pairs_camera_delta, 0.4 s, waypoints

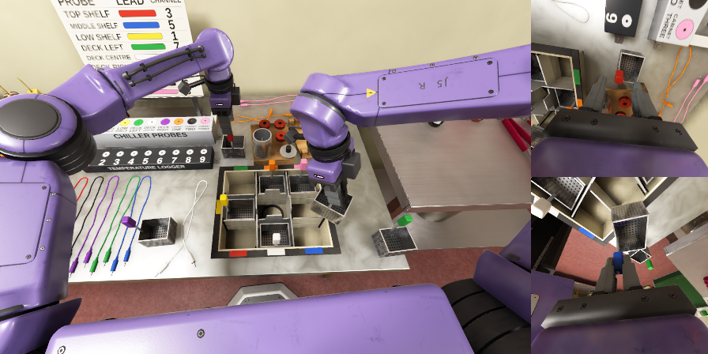R 151 38 451, 33 68 66, 55 -71 45, 16. L -113 -160 643, 0 54 84, 0 -84 54, 46. Base. Head -6 57. Camera 622, 0 -54 -84

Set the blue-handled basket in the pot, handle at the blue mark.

R: position x=-26 y=+40 z=-28 rotation rx=-0.3 ry=-15.4 rz=-23.8 grip=-16 | L: position x=+0 y=+0 z=+0 | base forward=+0 left=+0 turn_left=+0.0 | head pan=+0.0 tilt=-0.1
